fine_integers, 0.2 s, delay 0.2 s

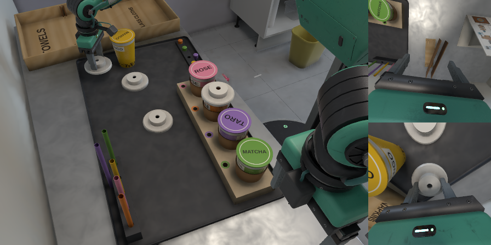R 746 -362 823, 0 0 -100, 51 86 0, 54. L 548 451 1097, 0 0 -100, 1 100 0, 99. Camera 764 569 1516, -23 -61 -76, -94 35 -1
74573,-36240,82322,8295,30277,-23,5405,54765,45142,109686,-131,-31380,69,9894

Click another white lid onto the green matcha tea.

72568,-26618,86003,6076,30812,43,5318,54787,45189,109655,-133,-31382,76,9894
